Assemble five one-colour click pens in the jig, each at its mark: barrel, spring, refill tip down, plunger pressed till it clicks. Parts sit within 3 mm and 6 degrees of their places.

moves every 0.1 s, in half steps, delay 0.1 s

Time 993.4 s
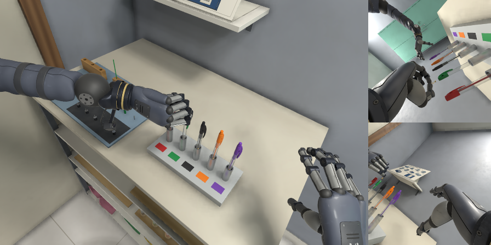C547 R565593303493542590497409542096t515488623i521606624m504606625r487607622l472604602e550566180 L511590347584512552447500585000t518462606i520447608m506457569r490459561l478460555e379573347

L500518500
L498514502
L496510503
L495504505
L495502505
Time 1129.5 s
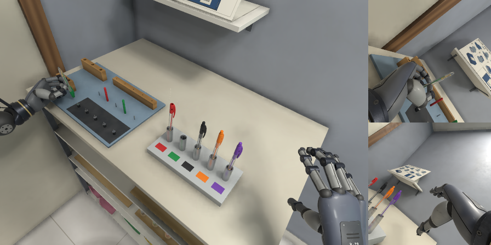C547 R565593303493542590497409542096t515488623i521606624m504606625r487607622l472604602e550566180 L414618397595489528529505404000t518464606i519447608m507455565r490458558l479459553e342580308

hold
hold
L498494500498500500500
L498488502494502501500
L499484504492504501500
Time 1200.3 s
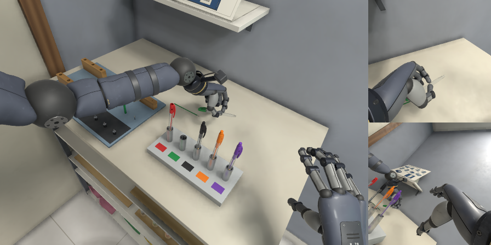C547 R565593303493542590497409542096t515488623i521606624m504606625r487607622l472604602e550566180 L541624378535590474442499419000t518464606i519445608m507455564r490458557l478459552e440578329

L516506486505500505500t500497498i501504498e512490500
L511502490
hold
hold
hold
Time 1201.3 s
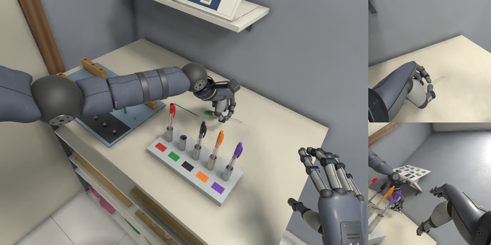C547 R565593303493542590497409542096t515488623i521606624m504606625r487607622l472604602e550566180 L546626374531592477442499419000t518465606i519446608m507455564r490458557l478459552e445575329

hold
hold
L496488503e488494516
L489472508e478494528
L480448515e470496531
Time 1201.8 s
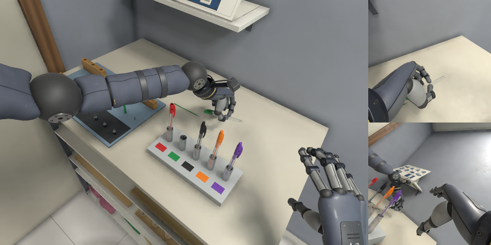C547 R565593303493542590497409542096t515488623i521606624m504606625r487607622l472604602e550566180 L545623375531592477442500419000t518465606i519446608m507455564r490458557l478459552e442574332

L473430520
L467414525
L464406528
L458404530
L452410533
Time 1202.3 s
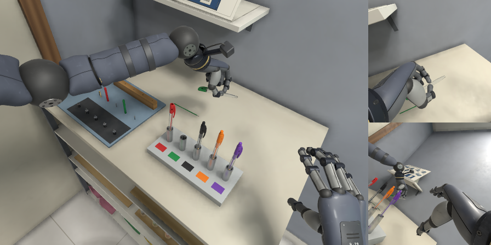C547 R565593303493542590497409542096t515488623i521606624m504606625r487607622l472604602e550566180 L537603381531592477442500419000t518465606i519446608m507455564r490458557l478459552e436573338

L443430537495494495500
L435452536492486487500
L427474537491480479500
L423486538489476477500e423534501
L419496538488474475500e421534496
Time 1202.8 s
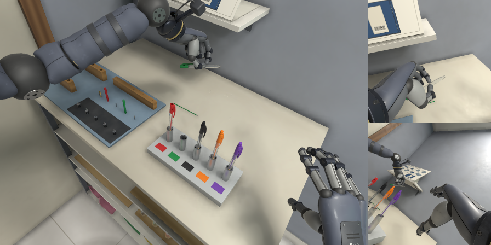C547 R565593303493542590497409542096t515488623i521606624m504606625r487607622l472604602e550566180 L521588391544587477452501413000t518465606i519446608m507455564r490458557l478459552e423574344

L417500539488474475500
L415504539488476475500
L412504537488476475500
L412504531488474475500
L415504525492474475500
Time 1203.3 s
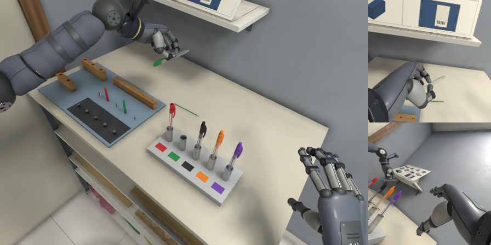C547 R565593303493542590497409542096t515488623i521606624m504606625r487607622l472604602e550566180 L499588401567572481474500404000t518465606i519446608m507455564r490458557l478459552e402583341

L424504517496476474500
L431504512500476474500
L435506510502476473500
L434506508504476473500
L432506506504476471500
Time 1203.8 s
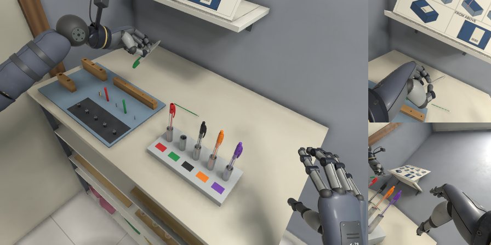C547 R565593303493542590497409542096t515488623i521606624m504606625r487607622l472604602e550566180 L480588406585553498496502400000t518465606i519446608m507455564r490458557l478459552e387592329

L430506504502476471500
L430506504502476473500
L432506504502474473500
L434506504504474471500
L434508504504476471500
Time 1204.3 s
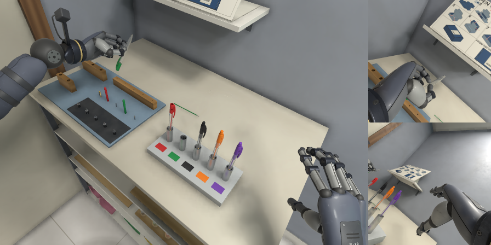C547 R565593303493542590497409542096t515488623i521606624m504606625r487607622l472604602e550566180 L461589408594529520520502402000t518465606i519446608m507455564r490458557l478459552e380600312

L434508504504476471500
L436508503502476473500
L443514498504476473500
L448524491506476475500
L455538480508474475500
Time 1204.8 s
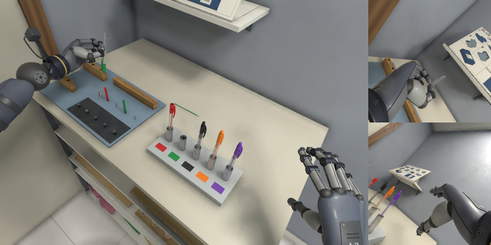C547 R565593303493542590497409542096t515488623i521606624m504606625r487607622l472604602e550566180 L444591410591504541541498409000t518465606i519446608m507455564r490458557l478459552e381604296

L462546475511474476500
L474556477510480482500
L484558486506488489500t499497498i501504497
L491552495503494495500
L498540498
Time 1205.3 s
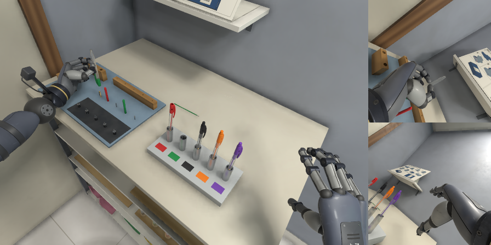C547 R565593303493542590497409542096t515488623i521606624m504606625r487607622l472604602e550566180 L436605405582487556556496417000t517465606i519446608m507455564r490458557l478459552e383606285

L500520500
L500506500500500500500
hold
hold
L500500498
L500502498
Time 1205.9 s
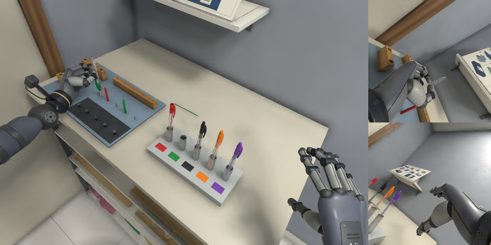C547 R565593303493542590497409542096t515488623i521606624m504606625r487607622l472604602e550566180 L436607405582486556556496417000t517465606i520446608m507455564r490458557l478459552e382605286

L498502498
L498502498
hold
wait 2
L500500498
hold
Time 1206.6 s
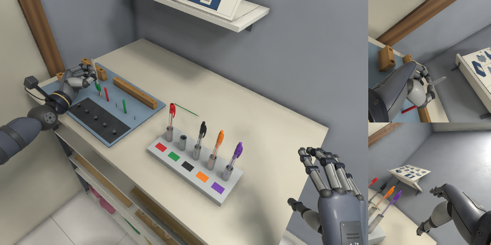C547 R565593303493542590497409542096t515488623i521606624m504606625r487607622l472604602e550566180 L436608405582487556556496417000t517465606i520446608m507455564r490458557l478459552e382605285

L498502498
hold
hold
Lt501496498
hold
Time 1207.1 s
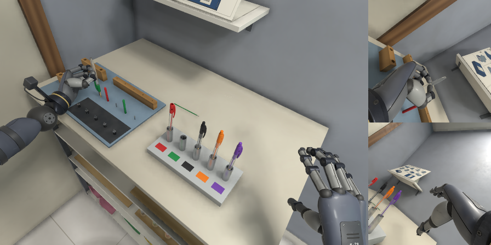C547 R565593303493542590497409542096t515488623i521606624m504606625r487607622l472604602e550566180 L435608404582487556556496417000t517465606i520446608m507455564r490458557l478459552e381605285

hold
L500502500
hold
L500502500i500503499
L500502500
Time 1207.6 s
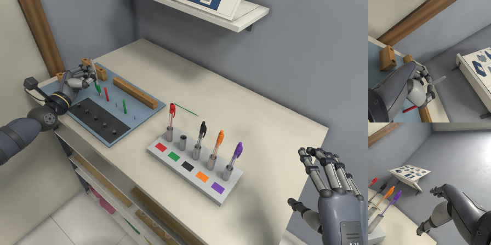C547 R565593303493542590497409542096t515488623i521606624m504606625r487607622l472604602e550566180 L436608404582487556556496417000t517465606i520446608m507455564r490458557l478459552e381605285

L500502500
L500502500
L500502500
L500504500
hold
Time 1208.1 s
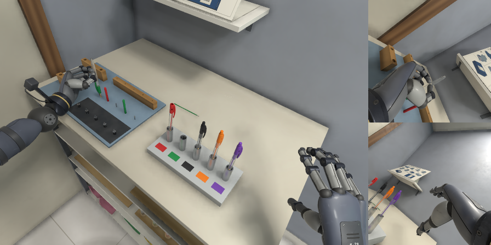C547 R565593303493542590497409542096t515488623i521606624m504606625r487607622l472604602e550566180 L436609404582487556556496417000t517465606i519446608m507455564r490458557l478459552e381605285

L500500500
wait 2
L500498500
hold
L502496498
L502494498
L500492498
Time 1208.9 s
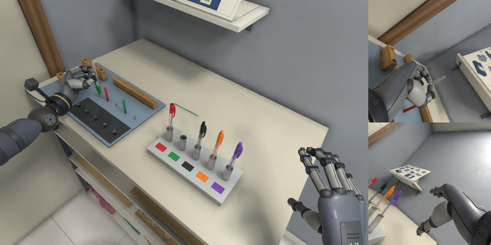C547 R565593303493542590497409542096t515488623i521606624m504606625r487607622l472604602e550566180 L436609404582487556556496417000t517465606i519446608m507455564r490458557l478459552e381605285

L500494500
L500496500
hold
hold
hold
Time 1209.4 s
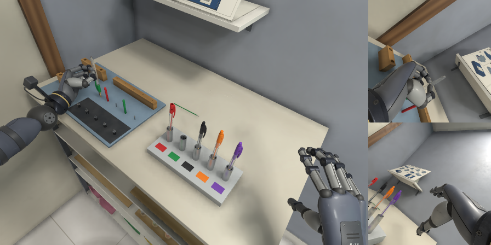C547 R565593303493542590497409542096t515488623i521606624m504606625r487607622l472604602e550566180 L436608404582487556556496417000t517465606i519446608m507455564r490458557l478459552e382605285

L498500502
L497500505
L497500507
L497500507
L497500505
L497500505
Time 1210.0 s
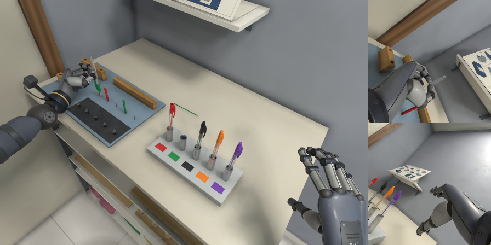C547 R565593303493542590497409542096t515488623i521606624m504606625r487607622l472604602e550566180 L435608405582487556556496417000t517465606i519446608m507455564r490458557l478459552e381605286

hold
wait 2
L500502500
hold
L500502500
L500504500
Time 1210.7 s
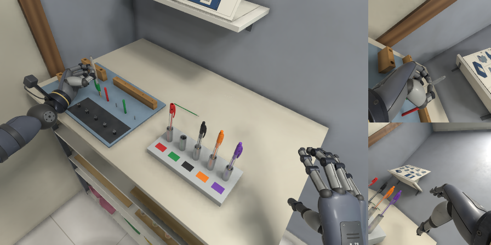C547 R565593303493542590497409542096t515488623i521606624m504606625r487607622l472604602e550566180 L435608406582487556556496417000t517465606i519446608m507455564r490458557l478459552e381605286

L500504500
L500504500
hold
L500504500
hold
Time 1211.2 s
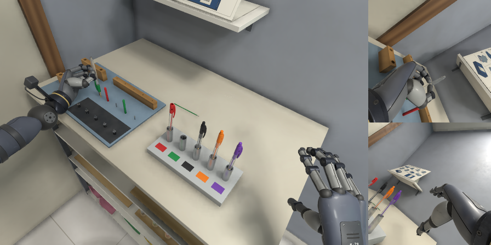C547 R565593303493542590497409542096t515488623i521606624m504606625r487607622l472604602e550566180 L435609406582487556556496417000t517465606i519446608m507455564r490458557l478459552e380605287

hold
hold
L500502498
L500506498
L500510498
L500510500
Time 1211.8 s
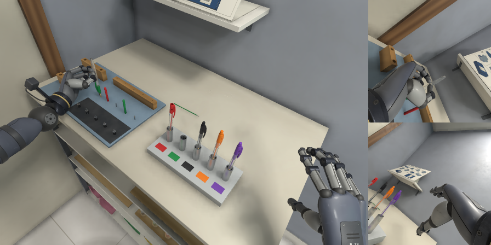C547 R565593303493542590497409542096t515488623i521606624m504606625r487607622l472604602e550566180 L435610406582487556556496417000t517465606i519446608m507455564r490458557l478459552e380605287

L500508500
L500508500
L500508500
L500508500
L500508498
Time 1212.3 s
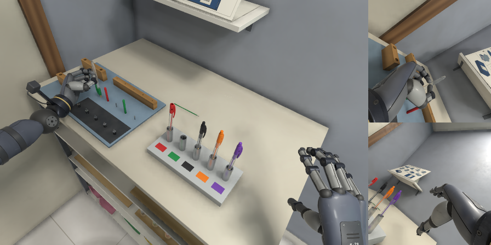C547 R565593303493542590497409542096t515488623i521606624m504606625r487607622l472604602e550566180 L435613406582487556556496417000t517465606i519446608m507455564r490458557l478459552e380605288

L500508498
hold
L500502500
hold
hold
L500498498500500502500
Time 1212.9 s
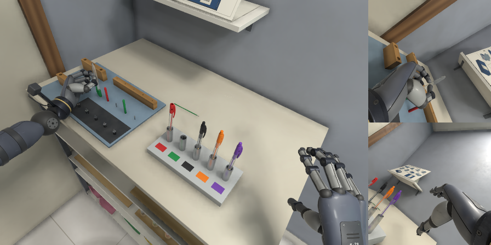C547 R565593303493542590497409542096t515488623i521606624m504606625r487607622l472604602e550566180 L435614405582487556556496417000t517465606i519446608m507455564r490458557l478459552e379605288

L499500496501500504500
L499500494501500506500
L499500494501500506500
L499500494501500506500
L499500496501500506500
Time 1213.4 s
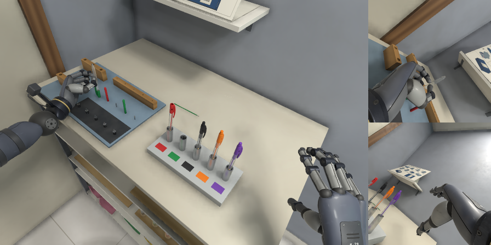C547 R565593303493542590497409542096t515488623i521606624m504606625r487607622l472604602e550566180 L435614404582490556556499417000t517465606i519446608m507455564r490458557l478459552e379605287

L495500497499496506500t502496499
L490500497499494504500
L484500498500490502500
L480498501500488500500
L479500505500488500500
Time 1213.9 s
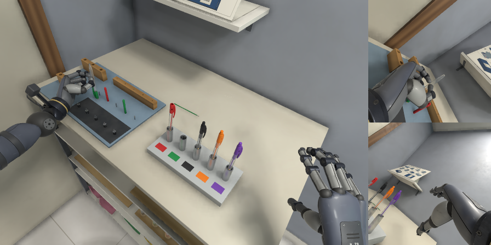C547 R565593303493542590497409542096t515488623i521606624m504606625r487607622l472604602e550566180 L432614404579493560561501420000t519465607i519446608m507455564r490458557l478459552e382605283

L479500509500488500500
L479500511500486500500
L479500509500488500500
L474500500
L471500492500502500500
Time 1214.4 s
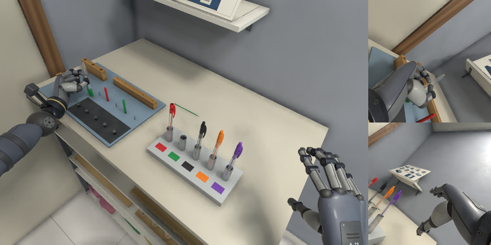C547 R565593303493542590497409542096t515488623i521606624m504606625r487607622l472604602e550566180 L426614406573493568569501427000t519465607i519446608m507455564r490458557l478459552e389606281

L472500490502508500500
L478500489502514498500
L484502490500516498500
L488500490500516500500
L488500488500516502500
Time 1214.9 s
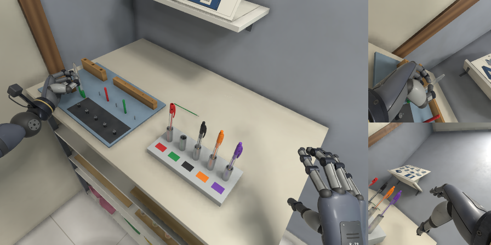C547 R565593303493542590497409542096t515488623i521606624m504606625r487607622l472604602e550566180 L421614403579492561561501421000t519465607i519446608m507455564r490458557l478459552e375604282

L488500488500516500500
L488502488498516500500
L488502490498516502500
L488500490500516502500
L490500489500516502500
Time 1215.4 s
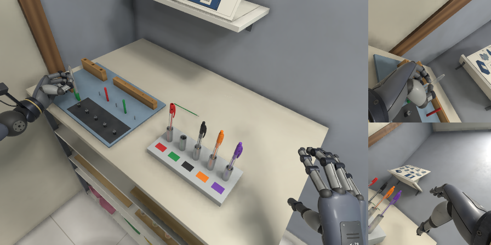C547 R565593303493542590497409542096t515488623i521606624m504606625r487607622l472604602e550566180 L418614400587494549549501413000t519465607i519446608m507455564r490458557l478459552e358597287

L490500489498516502500
L490498489498516502500t499496498
L490500489498514502500
L493500491498512502500
hold
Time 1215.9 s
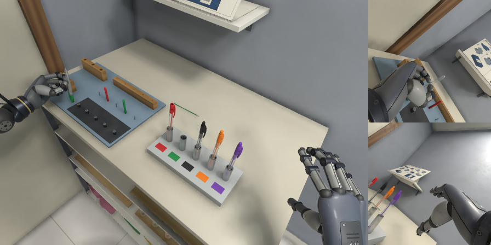C547 R565593303493542590497409542096t515488623i521606624m504606625r487607622l472604602e550566180 L415615396593496535536501407000t518465607i519446608m507455564r490458557l478459552e345586294

L500500498
hold
hold
L500498500
L500496502
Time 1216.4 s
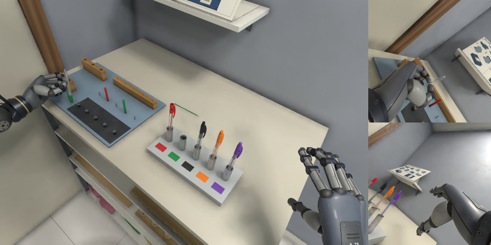C547 R565593303493542590497409542096t515488623i521606624m504606625r487607622l472604602e550566180 L415615396594496535535501406000t518465607i519446608m507455564r490458557l478459552e344586294

L500496500
L500496500
L500496500
hold
L500498500
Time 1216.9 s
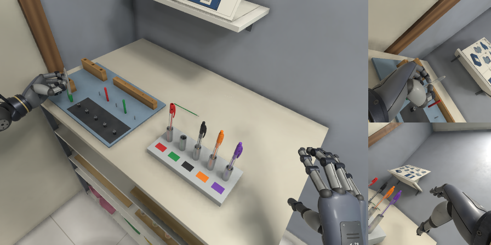C547 R565593303493542590497409542096t515488623i521606624m504606625r487607622l472604602e550566180 L415613396594496535535501406000t518465607i519446608m507455564r490458557l478459552e344586294

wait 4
L502500500
hold
L504500499
hold
hold
L502500500
hold
L502500500
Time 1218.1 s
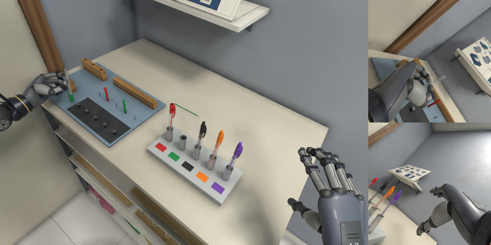C547 R565593303493542590497409542096t515488623i521606624m504606625r487607622l472604602e550566180 L416614396594496535535501406000t518465607i519446608m507455564r490458557l478459552e344586294

L502500500
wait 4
L496502501
hold
L494502499
L494502499
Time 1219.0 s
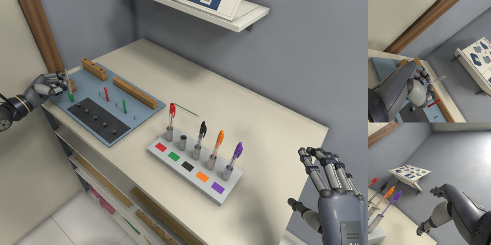C547 R565593303493542590497409542096t515488623i521606624m504606625r487607622l472604602e550566180 L416614396594496535535501406000t518465607i519446608m507455564r490458557l478459552e345586294

L496502501
hold
L500500500
hold
hold
L500500500
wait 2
L502502500
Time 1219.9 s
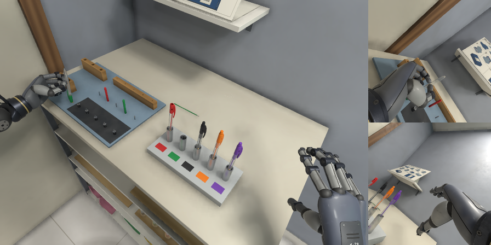C547 R565593303493542590497409542096t515488623i521606624m504606625r487607622l472604602e550566180 L415614396594496535535501406000t518465607i519446608m507455564r490458557l478459552e344586294

hold
hold
L502500500
hold
hold
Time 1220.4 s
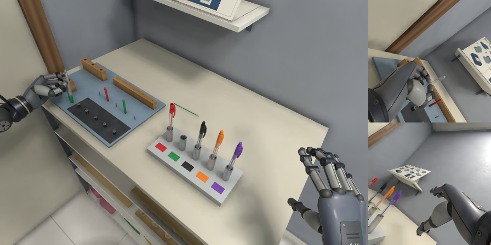C547 R565593303493542590497409542096t515488623i521606624m504606625r487607622l472604602e550566180 L416615396594496535535501406000t518465607i519446608m507455564r490458557l478459552e345586294

L500502500
hold
L500500500
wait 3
L500498500
hold
